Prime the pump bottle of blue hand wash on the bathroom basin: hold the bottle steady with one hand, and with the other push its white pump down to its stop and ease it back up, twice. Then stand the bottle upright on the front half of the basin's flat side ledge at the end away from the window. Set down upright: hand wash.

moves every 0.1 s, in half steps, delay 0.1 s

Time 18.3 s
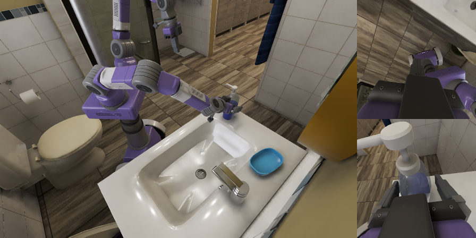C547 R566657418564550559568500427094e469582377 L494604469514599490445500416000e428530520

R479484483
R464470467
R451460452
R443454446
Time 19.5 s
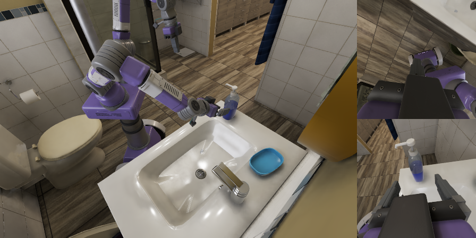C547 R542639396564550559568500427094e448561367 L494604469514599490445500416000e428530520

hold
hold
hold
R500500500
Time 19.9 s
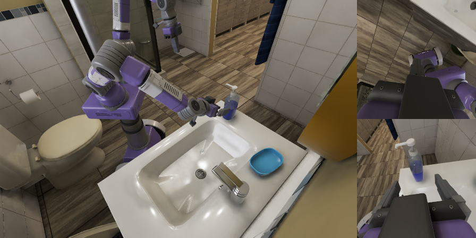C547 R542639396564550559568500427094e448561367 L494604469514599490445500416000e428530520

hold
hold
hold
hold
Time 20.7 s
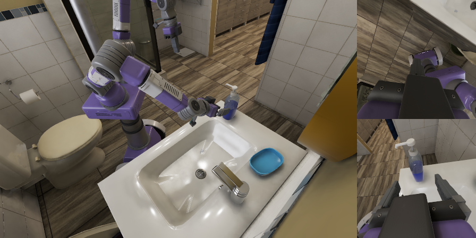C547 R542639396564550559568500427094e448561367 L494604469514599490445500416000e428530520

hold
hold
hold
hold
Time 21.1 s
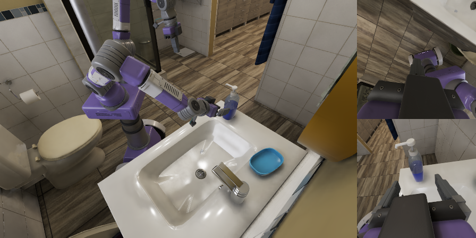C547 R542639396564550559568500427094e448561367 L494604469514599490445500416000e428530520

done
